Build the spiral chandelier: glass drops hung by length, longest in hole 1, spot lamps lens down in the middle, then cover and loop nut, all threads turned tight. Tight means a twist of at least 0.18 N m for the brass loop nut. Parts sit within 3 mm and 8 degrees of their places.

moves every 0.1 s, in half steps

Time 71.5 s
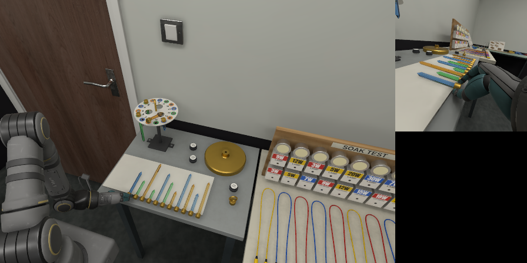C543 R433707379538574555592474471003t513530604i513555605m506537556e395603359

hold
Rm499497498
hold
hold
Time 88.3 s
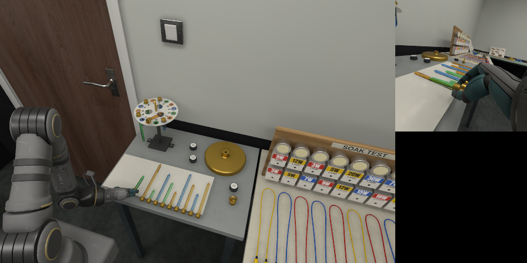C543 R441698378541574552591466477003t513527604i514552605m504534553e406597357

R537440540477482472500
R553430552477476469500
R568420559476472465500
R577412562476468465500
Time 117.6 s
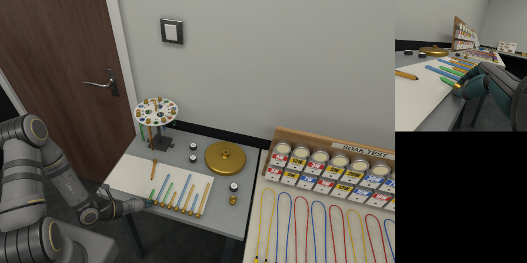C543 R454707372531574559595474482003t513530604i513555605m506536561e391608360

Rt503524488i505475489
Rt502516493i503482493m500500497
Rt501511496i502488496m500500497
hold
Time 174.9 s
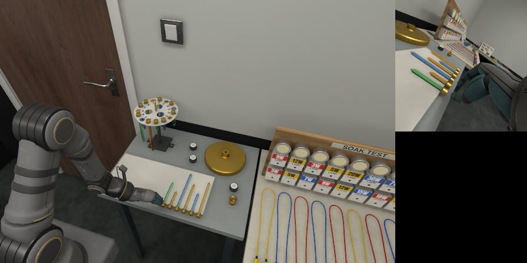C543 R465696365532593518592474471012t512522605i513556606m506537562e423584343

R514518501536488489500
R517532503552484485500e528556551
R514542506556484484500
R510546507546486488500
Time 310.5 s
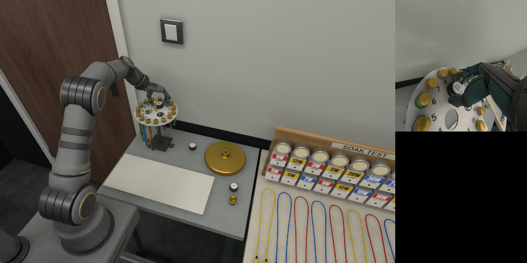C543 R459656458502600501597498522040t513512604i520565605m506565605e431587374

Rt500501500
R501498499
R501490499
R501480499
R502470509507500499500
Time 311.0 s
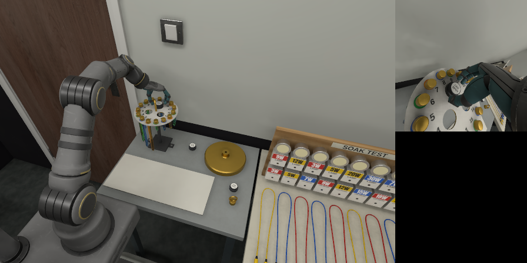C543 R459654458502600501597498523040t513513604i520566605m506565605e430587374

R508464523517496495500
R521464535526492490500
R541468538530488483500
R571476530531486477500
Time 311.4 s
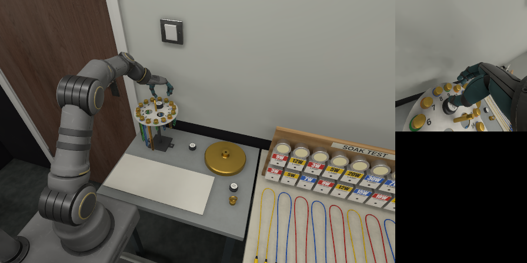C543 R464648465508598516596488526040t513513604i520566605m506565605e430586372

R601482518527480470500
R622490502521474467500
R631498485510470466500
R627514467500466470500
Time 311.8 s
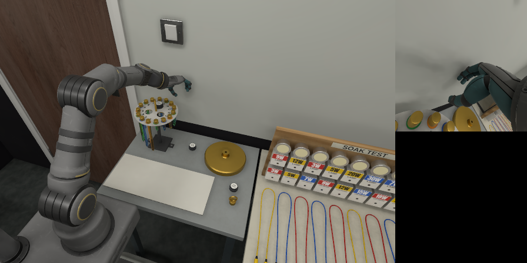C543 R486646465524593529586466539040t513513604i520566605m506565605e433584369

R619528455490460474500
R603548443480456481500
R583566437472454490500
R558580436469452499500
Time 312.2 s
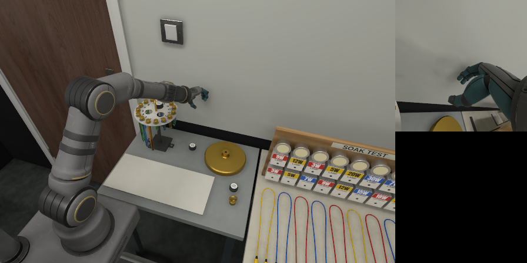C543 R504655455526593524568464564040t513513604i520566605m506565605e439583367

R535588438467452506500
R511596444466452513500e515520519
R492602450465454518500e509528533
R475606464468454521500e514536536
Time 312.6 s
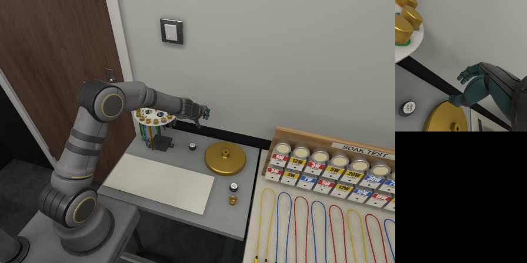C543 R505673445513599510547485587040t513513604i520566605m506565605e443587369

R464612473474458524500e530544532
R464606484481466520500e533546530
R472584496489478515500
R484554501
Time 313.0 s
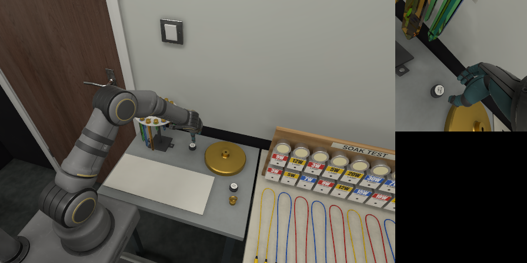C543 R499691442501600500530499595040t513513604i520566605m506565605e448594374

R493530501498496504500
hold
R500504500
hold
hold
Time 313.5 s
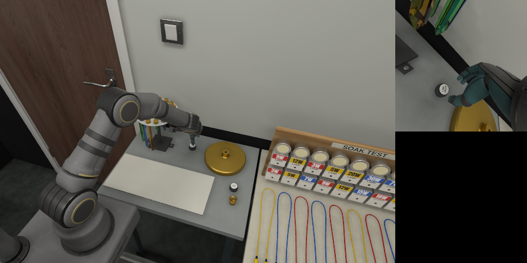C543 R498693442500600500529500596040t513513604i520566605m506565605e450596375

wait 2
R491510502
R484520504
R484534504
R490540501
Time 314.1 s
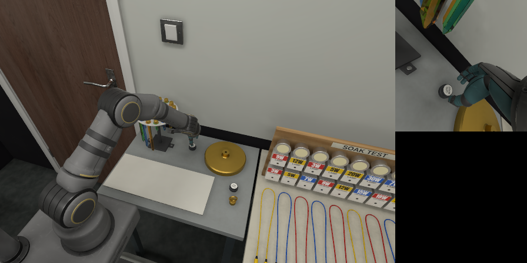C543 R496696443500600500530500596040t513513604i520566605m506565605e451597375

R493540501
R497534500
R500524500
R500516500
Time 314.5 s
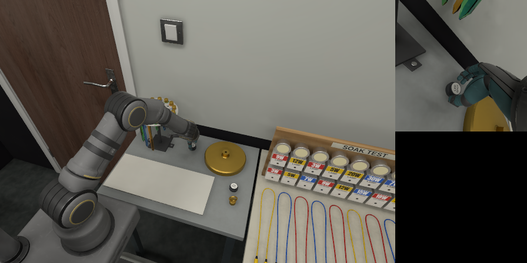C543 R495703443500600500530500596040t513513604i520566605m506565605e454601376

hold
hold
hold
R501500499t500503500i500498500m500497500
Rt500505500i500496500m500495500
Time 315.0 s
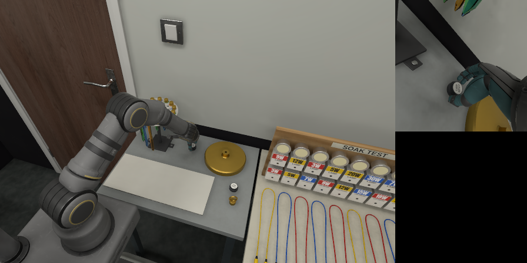C543 R495704443500600500530500596039t513514604i520565605m506565605e454601376

Ri500495500m500495500
Rt500504500i500496500m500495500
Rt500504500i500496500m500495500
Rt500504500i500496500m500495500
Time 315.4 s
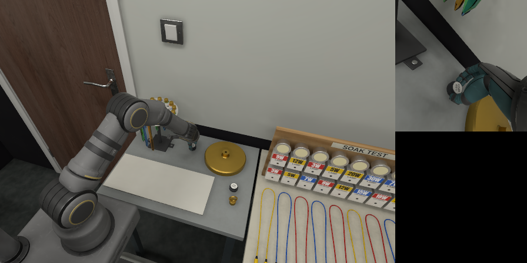C543 R495704443500600500530500596028t513519605i520560605m506559605e454601376

Rt500504500i500496500m500497500
Rt500499500i500496500m499500500
Rt500507499i500499500m499496499
Rt501515496i499496499m500493497
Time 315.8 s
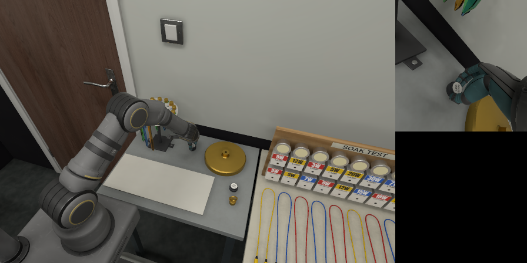C543 R495704443500600500530500596025t513519605i520558605m505557606e454601376

hold
Ri499495499
Rt501514496i500493498m500492497
Rm499491497
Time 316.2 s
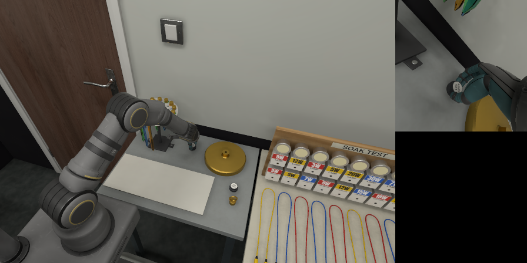C543 R495704443500600500530500596024t513521604i520558605m506557605e454601376

hold
Rt501515496
Rt501516496i499493498
R500494500
R500486500m500491497
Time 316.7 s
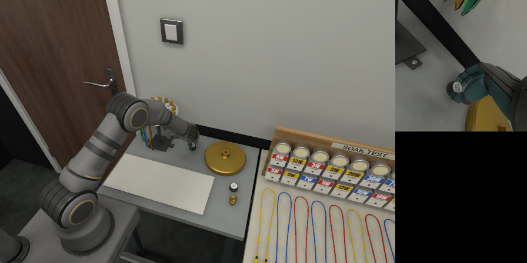C543 R495704443500600500530500596023t513521604i521557605m505556605e454601376

R500472500t501517495i498492498
R500460500
R500442497501496501500
R500426494504494502500t501518495
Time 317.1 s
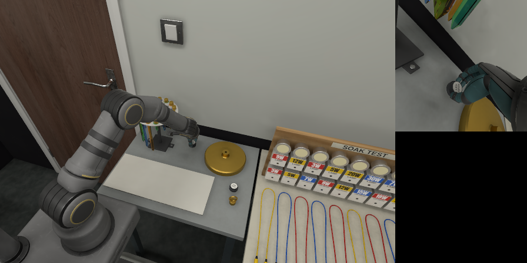C543 R495697443500600500529500596023t513521604i520558605m505556605e451597375

R498410489504490502500i499491498m500490497
R492398483504490502500
R486384473503488503500t501519494m500490496
R477372464504486504500
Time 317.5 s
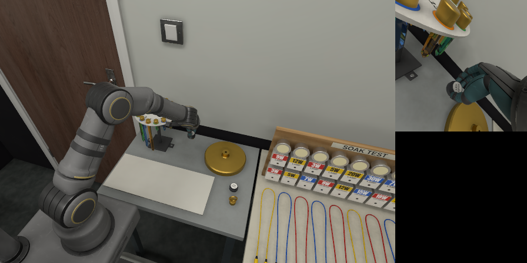C543 R494680440499600503523497597023t513521604i520557605m505556606e446588368

R465366456506484503500
R451368453504482502500
R431378458503482503500
R414388463501480501500
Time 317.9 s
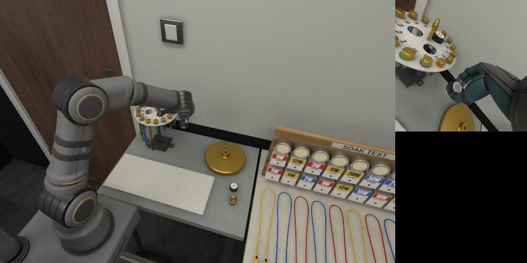C543 R486656432497600506513495599023t513521604i520558605m505556606e437576354

R393408479500480503500
R378426495499478501500
R369456523499478501500
R371484546497478500500
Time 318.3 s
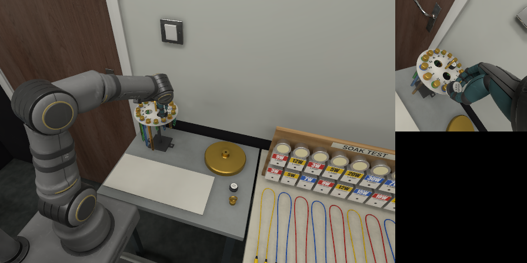C543 R465642430496600506500494600023t513522604i520558605m505556606e428571342

R391518576496480498500
R417538596494482497500
R456544587493486495500
R486536565496490496500
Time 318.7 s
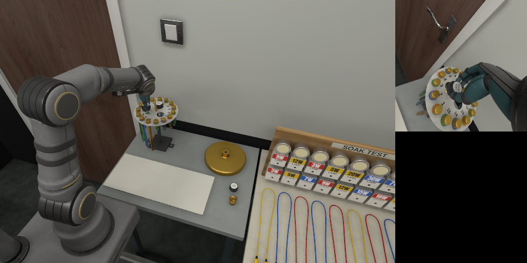C543 R449647445498600501489498599023t513522604i520558605m505556606e427573351

R503524535499494496500
R508512517500498497500
hold
hold
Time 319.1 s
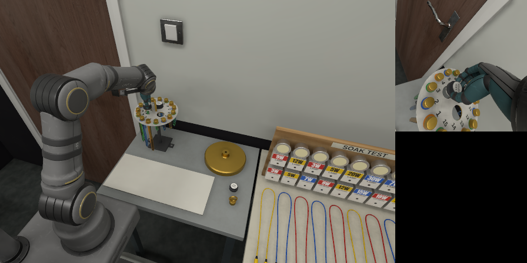C543 R450650449500600500486500599023t513522604i520558605m505556606e429575356

hold
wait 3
R501508499502500496500
R501514499503500494500
R501516499503500494500
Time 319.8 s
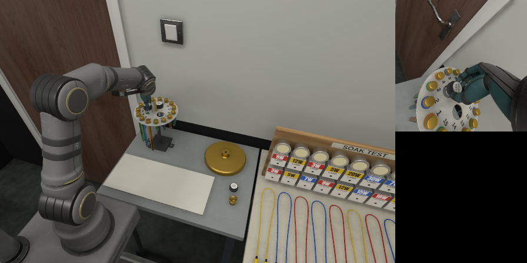C543 R450651449501600501486499599023t513522604i520558605m505556606e428575356

R501514499
R501512499
R500510500
R501508501
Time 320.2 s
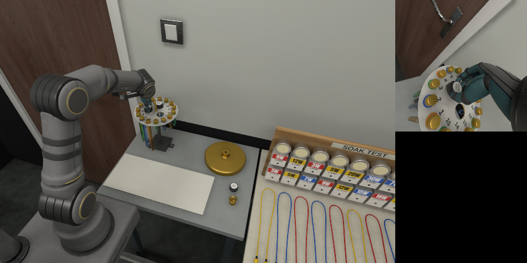C543 R450654449503600502486498599023t513522604i520558605m505556606e429575356

R501508501
R501510501t501518495i498490497
R500510500
hold
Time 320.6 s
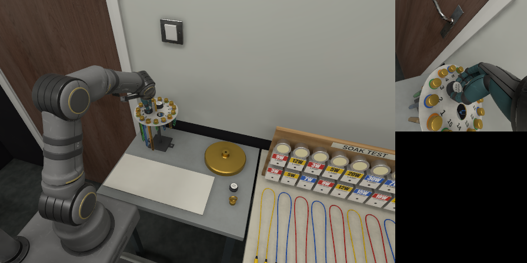C543 R450655449503600502486498599023t513521604i520557605m505556606e429576357

R501504499
hold
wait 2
Rt500510498i499495499m500495498
Rt500499500i500499500m500499500
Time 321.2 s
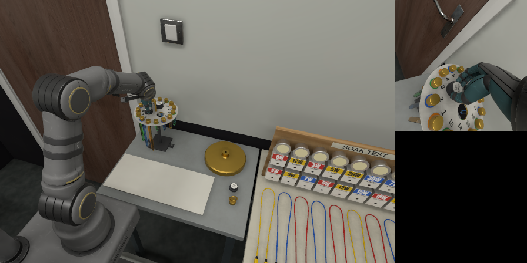C543 R450656449503600502486498599025t513520605i520558605m505557606e429576357

Ri500501500m500501500
Rt500499500i500502500m500502500
Rt500498500i500502500m500502500
Rt500497500i500503500m500503500
Rt500493500i500507500m500509500
Rt500495500i500506500m500507500
Ri500503500
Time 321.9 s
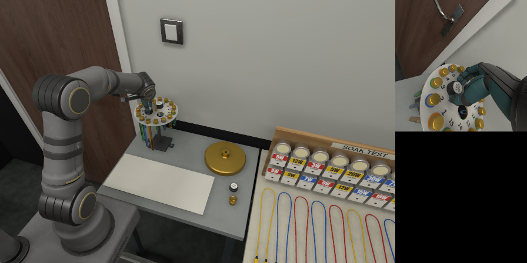C543 R450656449503600502486498599039t513514605i520565605m505565606e429576357

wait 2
R501498501
R501492501
R500480500
R503462500503500500500
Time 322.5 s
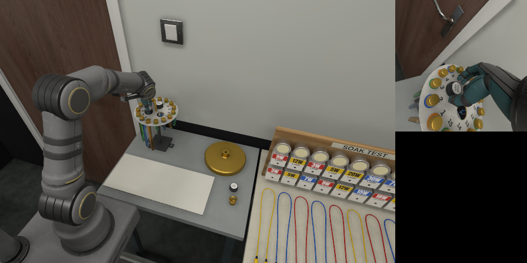C543 R450655449503600502486498599040t512513605i520566605m505566606e429576357

R506440503507500502500
R518428505510506505500
R537428507511514506500
R564452498510524507500
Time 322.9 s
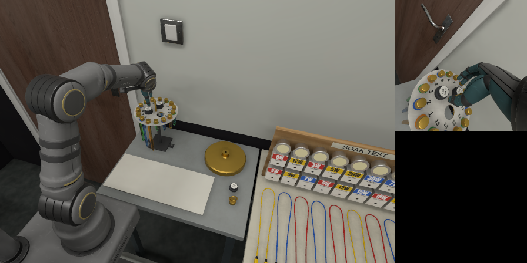C543 R452644450501600507490493599040t513513605i520566605m505566606e428574353

R594486481507532507500
R613518461502538509500
R618538445498538507500
R616548434497536506500
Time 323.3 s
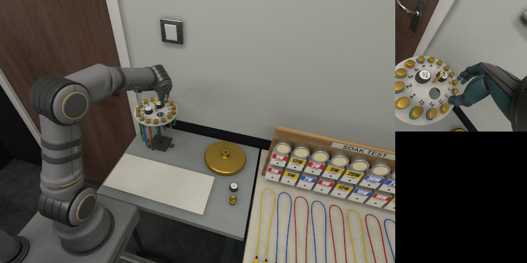C543 R470644445498600510511491599040t512513605i520566605m505566606e431574352

R610554428496532504500e518506505
R608556425496532504500
R603558423494530503500
R604558421494528503500
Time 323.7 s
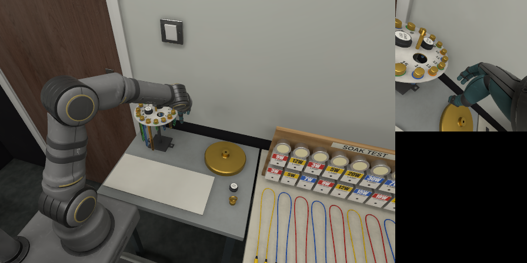C543 R487653433497600508529493596040t513513605i520566605m505566606e435575353

R601558418493528501500
R600560416493528501500
R597562416494528500500
R595564415496526501500
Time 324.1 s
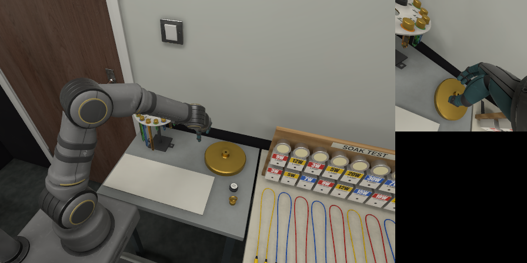C543 R508665417497600504547498588040t513513605i520566605m505566606e442578355

R593566414496526501500
R591568416494526500500
R590570417493526498500
R587574417494526497500
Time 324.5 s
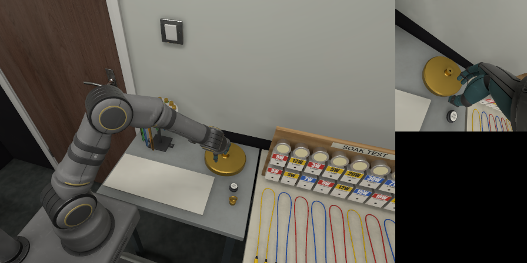C543 R524677401497600502560501580040t513513605i520566605m505566606e453584356

R582578418496526496500
R569576431497524497500e557546499
R547562451497518497500
R527542473499512496500
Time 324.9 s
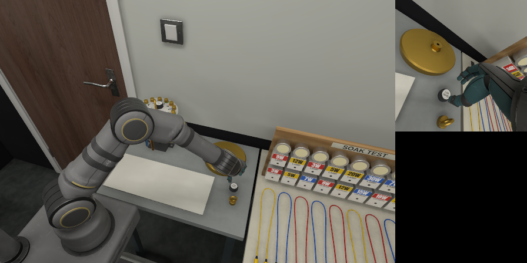C543 R537690388498600500571501570040t512513605i520566605m505566606e463592356

R512524489
hold
R501504501
hold
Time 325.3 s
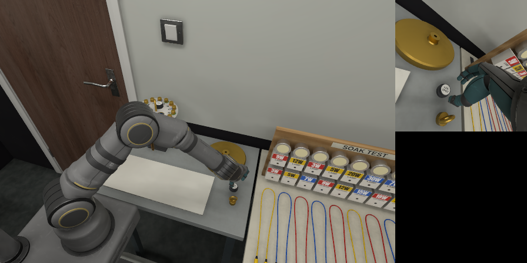C543 R539694387500600500573500568040t513513605i520566605m505566606e465594355

hold
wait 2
R494518505
R491536511
R491546511
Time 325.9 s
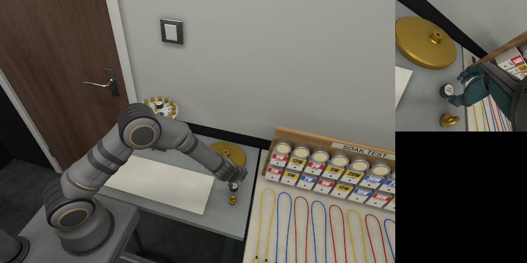C543 R538698388500600500573500568040t513513605i520566605m505566606e466595355

R495544507
R499534501
R500524500
R500514500
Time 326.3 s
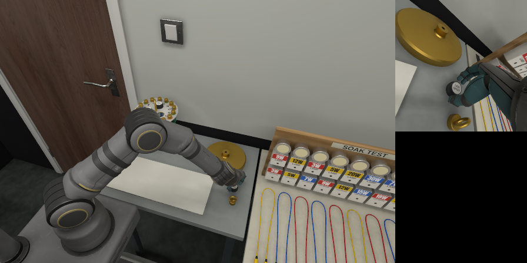C543 R537704388500600500573500568040t513513605i520566605m505566606e469598355

hold
hold
hold
Rt500504500i500497500m500496500
Rt500506500i500495500m500494500
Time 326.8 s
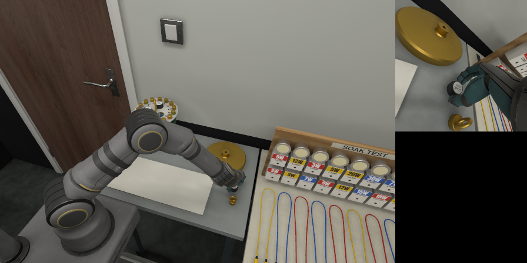C543 R537704388500600500573500568039t513514605i520565605m505565606e470599355

Rt500506500
Rt500505500i500495500m501494500
Rt500504500i500495500m501494500
Rt500504500i500495500m500494500
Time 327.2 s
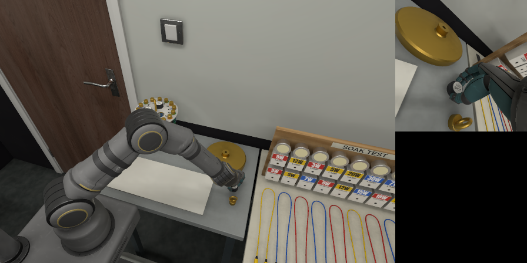C543 R537704388500600500573500568027t513519605i520559605m506558606e470599355

Rt500503499i500499500m500498499
Rt501511497i500497499m500495497
Rt502518495i499493498m500492496
Rt502519494i499491497m499491496
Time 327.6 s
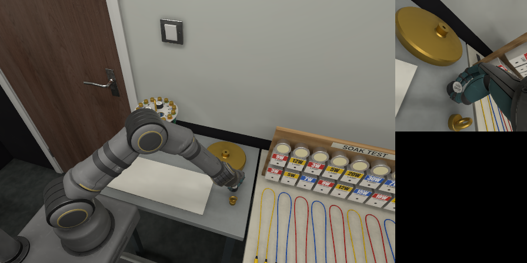C543 R537704388500600500573500568025t513521604i520558605m506557605e470599355

Rt501519495m499490497
Ri499491498
hold
hold
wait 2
